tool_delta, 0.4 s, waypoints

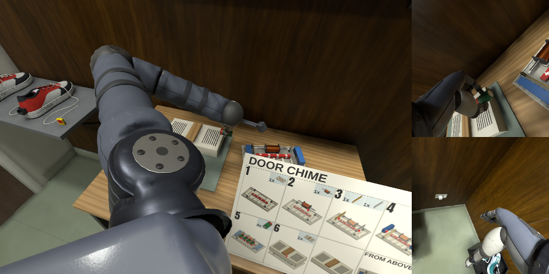R 623 208 -84, 0 100 0, 93 0 36, 96, tips 15 -12 123, 21 106 124, 4 106 125, -13 107 122, -28 104 102. L 80 527 562, -17 97 16, -30 10 -95, 10, tips 16 -28 124, 17 -62 126, 7 -45 63, -10 -43 56, -22 -42 51. Head 69 45. Camera 1409, 0 71 71, 100 0 0

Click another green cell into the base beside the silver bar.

R501500500 L595483481517508559490t502478493i502521492m500500500r500501500l501501500 E500500
